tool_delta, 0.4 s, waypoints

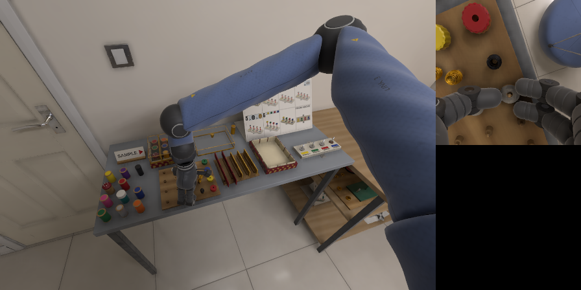R -108 637 385, 0 100 0, -13 0 -99, 14, tips 0 -19 160, 15 17 161, -15 17 161. Base. Head 4 43. Camera 658, 0 69 73, 100 0 0

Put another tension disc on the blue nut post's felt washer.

R500500490500500500486t500501497i500498498m500498497 B500500500 E500500
